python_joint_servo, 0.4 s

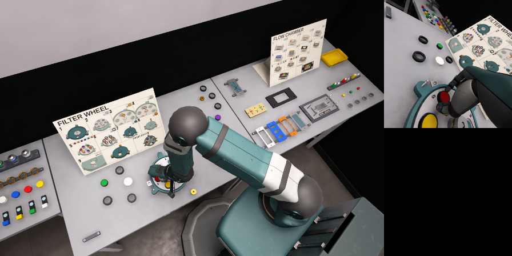R joints -23 68 120 -45 0, 449 185 883, 0 0 -100, 92 40 0, 19, tips 15 23 124, 15 69 125, 6 45 66. Torso joints 870. Base. Camera 178 338 1943, 31 -37 -88, -65 -75 9
arm.servo_j([-0.409, 1.184, 2.092, -0.780, 0.001])
arm.gripper.move(0.019)
arm.move_thumb(0.015, 0.023, 0.124)
arm.move_index(0.015, 0.069, 0.125)
arm.move_middle(0.006, 0.045, 0.066)
torso.move(0.870)
base.move(0.000, 0.000, 0.000)

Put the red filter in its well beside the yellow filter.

arm.servo_j([-0.410, 1.183, 2.093, -0.777, 0.002])
arm.gripper.move(0.024)
arm.move_thumb(0.016, 0.021, 0.124)
arm.move_index(0.015, 0.075, 0.126)
